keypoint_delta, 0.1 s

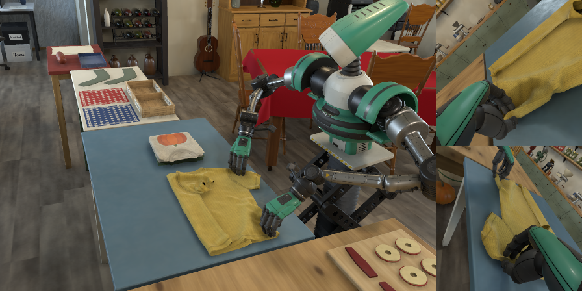R 133 781 1303, -2 100 -9, -27 -9 -96, 7, tips 16 40 123, 21 59 125, 4 64 125, -13 59 122, -28 61 109. L 204 781 957, -8 100 -3, 93 8 37, 10, tips 15 -36 124, 21 -61 125, 4 -62 125, -13 -61 122, -28 -63 109. Base. Camera 1596, 2 46 89, 100 -4 0

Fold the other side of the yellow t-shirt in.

R500501500498500493502501506t501513495i500493497m500496498r500498500l500498500 L501501500491500497510502505t501488496i500506498m500503498r500504500l500504500
